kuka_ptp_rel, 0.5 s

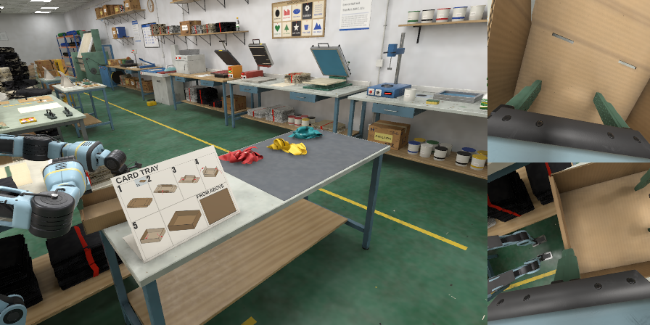R joints 84 36 -80 116 -110 75 -5, 409 -59 892, 6 34 -94, 99 -13 1, 0. L joints 92 -10 -88 32 68 -70 45, 626 -21 816, 18 0 -98, -1 -100 0, 100. Torso joints 457. Base. Camera 282 -1254 1474, 58 72 -40, 76 -64 -5

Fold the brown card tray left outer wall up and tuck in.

R: PTP_REL {A1 -1.45, A2 -0.19, A3 -0.85, A4 -1.36, A5 -1.52, A6 -1.42, A7 -0.97}
L: PTP_REL {A1 -0.01, A2 -0.12, A3 0.04, A4 -0.32, A5 0.06, A6 0.06, A7 -0.21}
L: GRIP(99.9)
